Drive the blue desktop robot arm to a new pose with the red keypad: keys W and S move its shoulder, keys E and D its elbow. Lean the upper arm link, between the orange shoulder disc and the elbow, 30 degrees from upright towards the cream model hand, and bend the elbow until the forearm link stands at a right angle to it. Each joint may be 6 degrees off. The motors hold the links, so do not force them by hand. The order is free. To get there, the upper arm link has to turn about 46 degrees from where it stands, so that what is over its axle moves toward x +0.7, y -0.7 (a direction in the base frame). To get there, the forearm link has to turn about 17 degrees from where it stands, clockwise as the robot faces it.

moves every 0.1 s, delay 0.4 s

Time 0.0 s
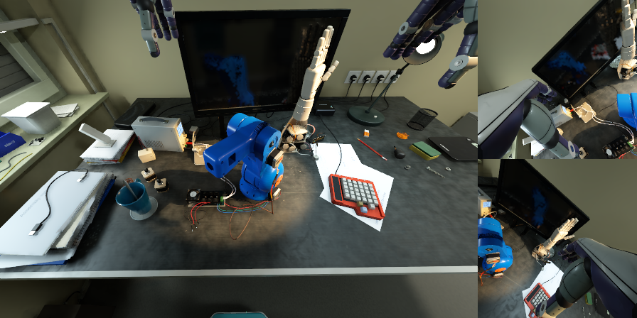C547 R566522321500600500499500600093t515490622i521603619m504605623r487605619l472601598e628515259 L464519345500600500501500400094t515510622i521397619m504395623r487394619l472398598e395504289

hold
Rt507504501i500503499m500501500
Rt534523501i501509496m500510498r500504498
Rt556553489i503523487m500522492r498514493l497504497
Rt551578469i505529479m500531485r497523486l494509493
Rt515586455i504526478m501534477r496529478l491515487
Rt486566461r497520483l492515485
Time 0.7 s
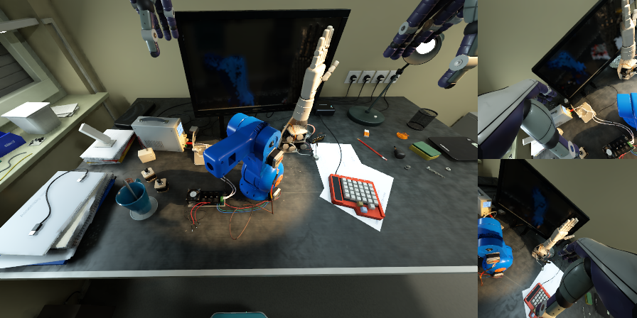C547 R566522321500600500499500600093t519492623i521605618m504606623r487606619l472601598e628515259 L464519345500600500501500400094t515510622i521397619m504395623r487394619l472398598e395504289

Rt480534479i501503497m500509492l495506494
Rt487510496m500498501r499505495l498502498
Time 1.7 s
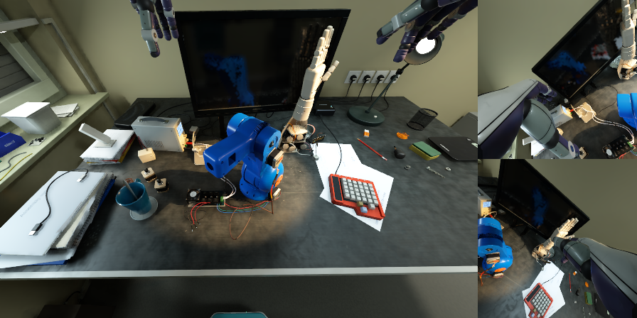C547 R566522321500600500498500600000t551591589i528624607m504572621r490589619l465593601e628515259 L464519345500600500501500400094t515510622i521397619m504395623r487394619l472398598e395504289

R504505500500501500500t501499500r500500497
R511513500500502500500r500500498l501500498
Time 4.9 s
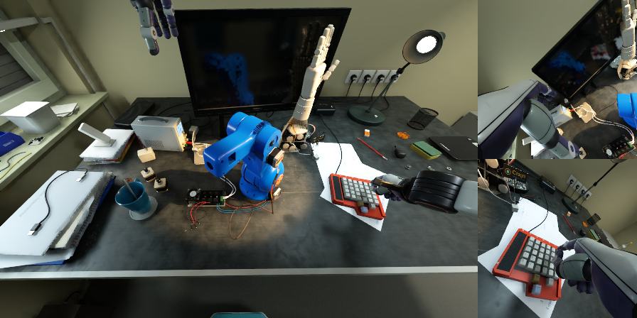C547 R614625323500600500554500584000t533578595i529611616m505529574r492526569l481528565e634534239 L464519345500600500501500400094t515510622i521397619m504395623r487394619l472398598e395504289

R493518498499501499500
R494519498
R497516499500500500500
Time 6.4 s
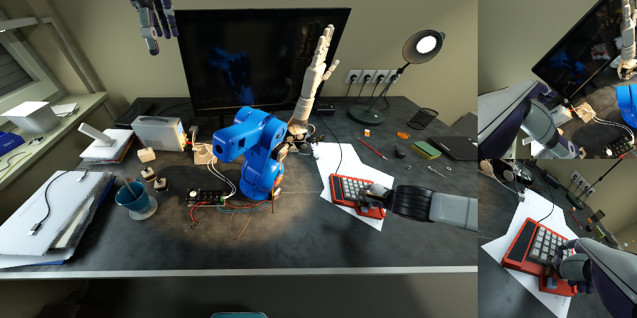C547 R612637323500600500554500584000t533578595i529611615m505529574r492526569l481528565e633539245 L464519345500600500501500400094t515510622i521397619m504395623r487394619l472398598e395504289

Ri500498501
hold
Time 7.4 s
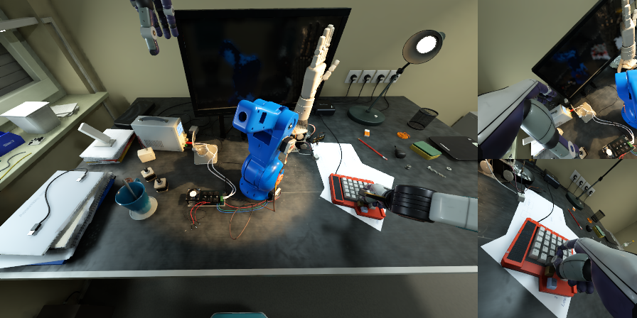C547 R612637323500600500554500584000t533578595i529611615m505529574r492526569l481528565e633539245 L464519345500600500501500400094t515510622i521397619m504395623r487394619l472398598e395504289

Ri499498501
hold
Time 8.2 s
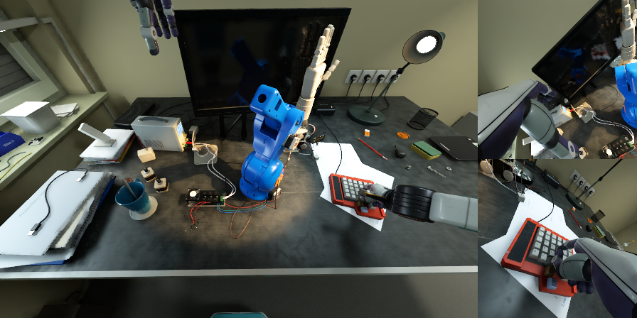C547 R612637323500600500554500584000t533578595i529610615m505529574r492526569l481528565e633539245 L464519345500600500501500400094t515510622i521397619m504395623r487394619l472398598e395504289

R500493500i500501500
hold
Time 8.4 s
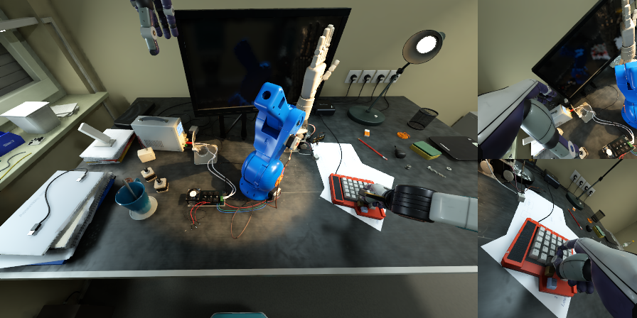C547 R612636323500600500554500584000t533578595i528609616m505529574r492526569l481528565e633538245 L464519345500600500501500400094t515510622i521397619m504395623r487394619l472398598e395504289

R500499500i500502499
hold
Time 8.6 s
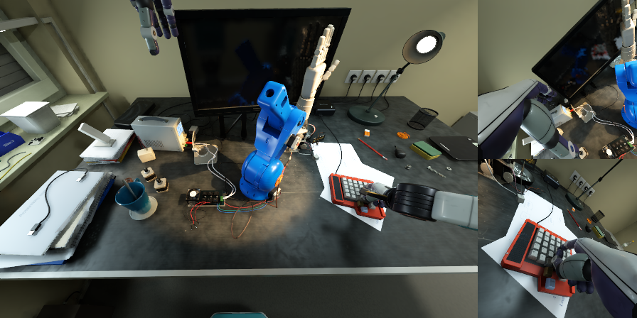C547 R612635323500600500554500584000t533578595i528608616m505529574r492526569l481528565e633538244 L464519345500600500501500400094t515510622i521397619m504395623r487394619l472398598e395504289

hold
hold
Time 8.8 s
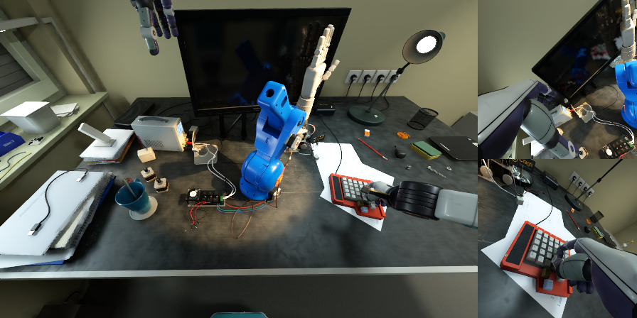C547 R612633323500600500554500584000t533578595i529609616m505529574r492526569l481528565e633538244 L464519345500600500501500400094t515510622i521397619m504395623r487394619l472398598e395504289

hold
hold
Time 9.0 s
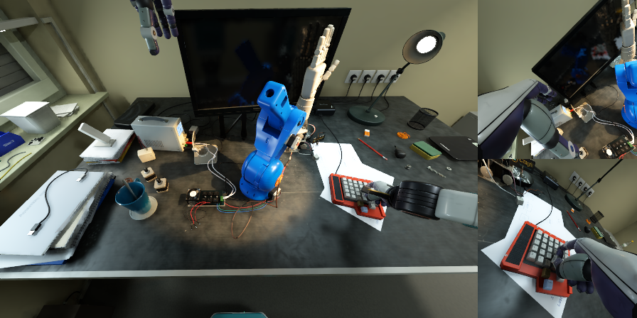C547 R612633323500600500554500584000t533578595i529610616m505529574r492526569l481528565e633537244 L464519345500600500501500400094t515510622i521397619m504395623r487394619l472398598e395504289

hold
hold
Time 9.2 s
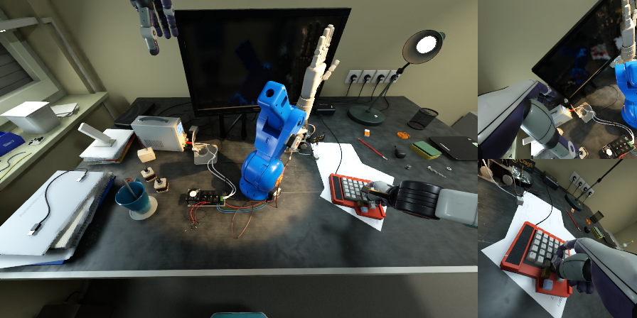C547 R612633323500600500554500584000t533578595i529610616m505529574r492526569l481528565e633537244 L464519345500600500501500400094t515510622i521397619m504395623r487394619l472398598e395504289

hold
R493498495
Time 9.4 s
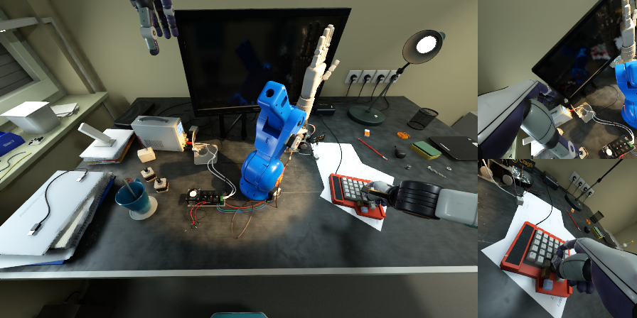C547 R612633323500600500554500584000t533578595i529610616m505529574r492526569l481528565e633537244 L464519345500600500501500400094t515510622i521397619m504395623r487394619l472398598e395504289

R486497491
R486499491
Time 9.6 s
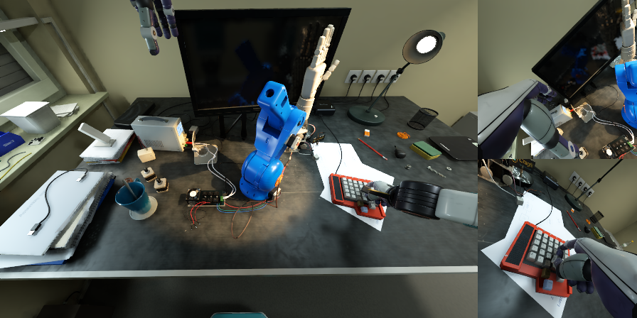C547 R612633323500600500554500584000t533578595i529610616m505529574r492526569l481528565e633537244 L464519345500600500501500400094t515510622i521397619m504395623r487394619l472398598e395504289

R490502493
R494509496
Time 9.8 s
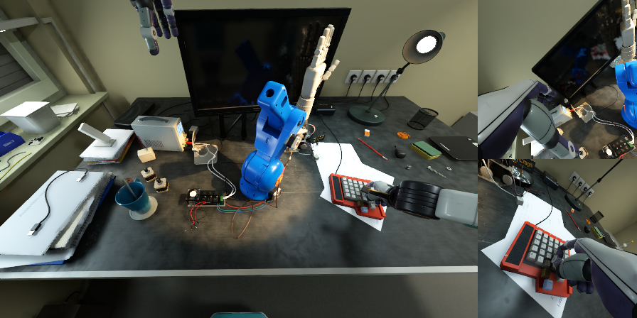C547 R612633322500600500554500584000t533578595i529610616m505529574r492526569l481528565e633537243 L464519345500600500501500400094t515510622i521397619m504395623r487394619l472398598e395504289

R498514498
R500510500
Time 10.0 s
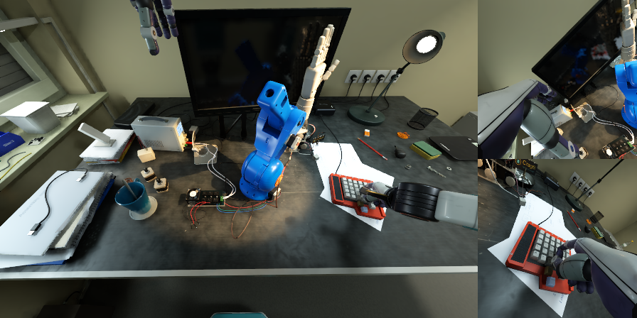C547 R609633321500600500554500584000t533578595i529610616m505529574r492526569l481528565e633537243 L464519345500600500501500400094t515510622i521397619m504395623r487394619l472398598e395504289

R500503500
hold
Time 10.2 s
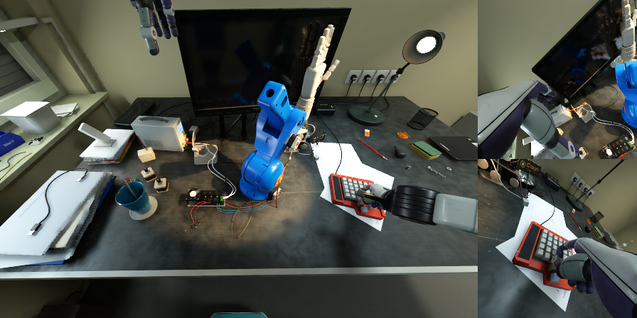C547 R606634319500600500554500584000t533578595i529610616m505529574r492526569l481528565e633538244 L464519345500600500501500400094t515510622i521397619m504395623r487394619l472398598e395504289

Ri501500500
R500498500
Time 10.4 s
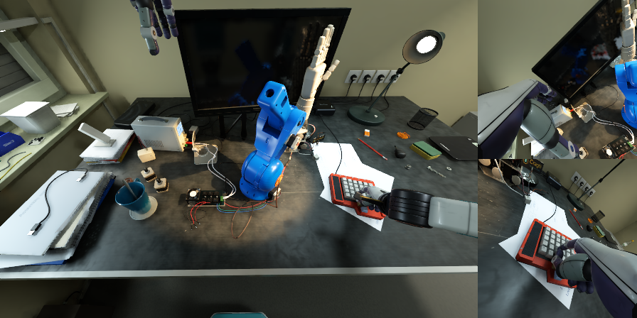C547 R606637319500600500554500584000t533578595i529610616m505529574r492526569l481528565e633539245 L464519345500600500501500400094t515510622i521397619m504395623r487394619l472398598e395504289

R500496500
R500491500
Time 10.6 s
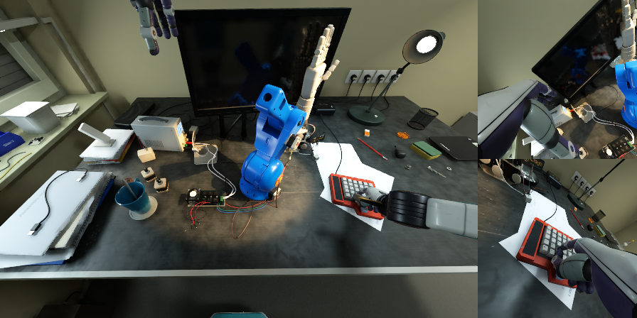C547 R606637319500600500554500584000t533578595i528610616m505529574r492526569l481528565e633539245 L464519345500600500501500400094t515510622i521397619m504395623r487394619l472398598e395504289

R500489500
R500492500
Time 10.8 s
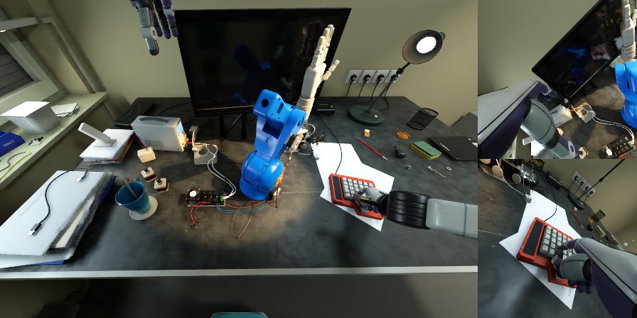C547 R606637319500600500554500584000t533578595i529610615m505529574r492526569l481528565e633539245 L464519345500600500501500400094t515510622i521397619m504395623r487394619l472398598e395504289

hold
hold
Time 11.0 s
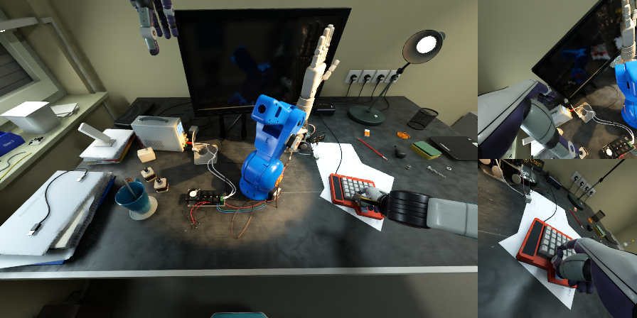C547 R606636319500600500554500584000t533578595i529610616m505529574r492526569l481528565e633539245 L464519345500600500501500400094t515510622i521397619m504395623r487394619l472398598e395504289

hold
hold
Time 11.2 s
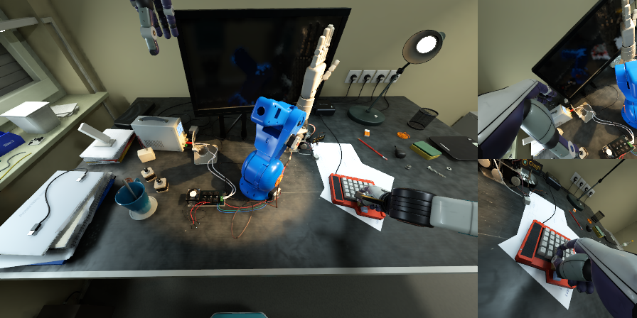C547 R606634319500600500554500584000t533578595i529610616m505529574r492526569l481528565e633538243 L464519345500600500501500400094t515510622i521397619m504395623r487394619l472398598e395504289

hold
R500487499
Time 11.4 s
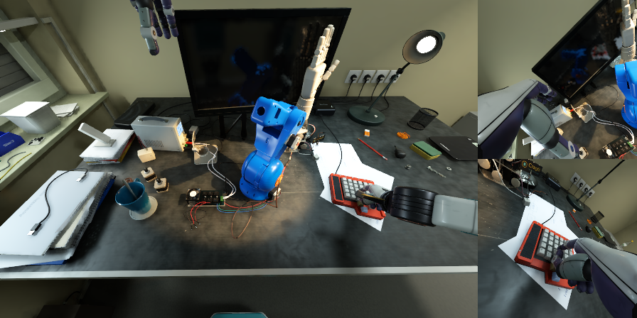C547 R606633319500600500554500584000t533578595i529610616m505529574r492526569l481528565e633538243 L464519345500600500501500400094t515510622i521397619m504395623r487394619l472398598e395504289

R499473499
R498462497501499500500
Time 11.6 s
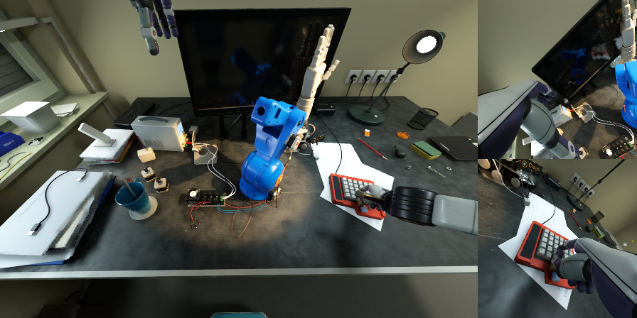C547 R606633319500600500554500584000t533578595i529610616m505529574r492526569l481528565e633538243 L464519345500600500501500400094t515510622i521397619m504395623r487394619l472398598e395504289

R497456495
R496458493500500500500
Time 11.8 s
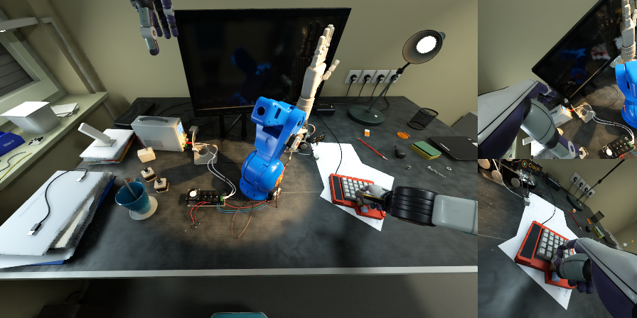C547 R606633319500600500554500584000t533578595i529610616m505529574r492526569l481528565e633537242 L464519345500600500501500400094t515510622i521397619m504395623r487394619l472398598e395504289

R495464492
R496474493
